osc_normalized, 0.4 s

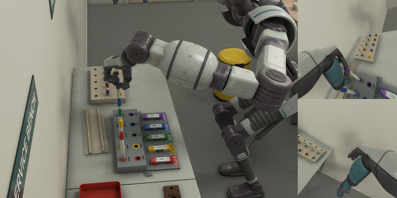R 659 -160 283, 0 0 -100, 100 0 0, 119, tips 21 -14 152, 30 130 154, 6 130 155. L 755 422 168, 4 -4 -100, -75 66 -5, 2, tips 24 -41 133, 27 -70 136, 9 -56 81. Camera 792 1739 1014, -10 -82 -57, -99 11 1

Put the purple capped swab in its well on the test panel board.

[0.000, 0.000, 0.000, 0.000, 0.000, 0.000, -1.00, 0.000, 0.000, 0.000, 0.000, 0.000, 0.000, 0.000, 0.000, 0.000, 0.008, 0.000, -0.063, 0.000, 0.000, 0.000, 1.00, 0.000, 0.000, 0.000, 0.000, 0.000, 0.000, 0.000, 0.000, 0.000]
